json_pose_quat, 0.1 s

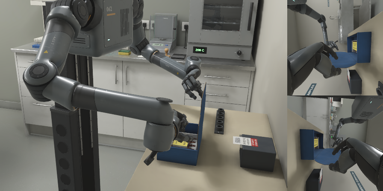R 494 -205 161, 47 72 -51, -68 66 30, 18, tips 17 22 124, 26 70 125, 6 44 75, -13 40 67. L 433 141 164, 72 -48 -51, 38 88 -30, 18, tips 17 -22 123, 26 -70 124, 6 -44 75, -13 -40 67. Base. Camera 757 -1067 613, -41 85 -35, 90 44 1
{"right": {"position": [0.494, -0.205, 0.161], "rotation": [0.387, -0.269, 0.825, 0.311], "gripper": 0.018, "thumb": [0.017, 0.022, 0.124], "index": [0.026, 0.070, 0.125], "middle": [0.006, 0.044, 0.075], "ring": [-0.013, 0.040, 0.067]}, "left": {"position": [0.433, 0.141, 0.164], "rotation": [0.443, 0.102, 0.861, -0.227], "gripper": 0.018, "thumb": [0.017, -0.022, 0.123], "index": [0.026, -0.070, 0.124], "middle": [0.006, -0.044, 0.075], "ring": [-0.013, -0.040, 0.067]}, "base": [0.000, 0.000, 0.000]}

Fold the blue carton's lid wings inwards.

{"right": {"position": [0.506, -0.190, 0.163], "thumb": [0.017, 0.021, 0.124], "middle": [0.006, 0.044, 0.076], "ring": [-0.013, 0.040, 0.066]}, "left": {"position": [0.447, 0.130, 0.166], "index": [0.025, -0.070, 0.125]}}
